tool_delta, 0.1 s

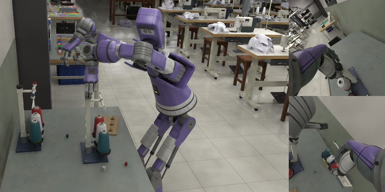R -366 542 1789, 0 100 0, -72 0 -69, 44, tips 15 17 124, 24 76 126, 6 76 125, -10 40 66. L -248 645 1598, -6 100 0, -23 -1 97, 36, tips 16 -21 125, 24 -72 125, 6 -72 125, -10 -40 66. Base. Camera 985, 2 37 93, 100 -6 0

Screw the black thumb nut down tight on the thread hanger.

R500500500500500500501t500500500i500500500m500500500r500500500 L500501500504500447499t500500500i500500500m500500500r500500500 B500500500
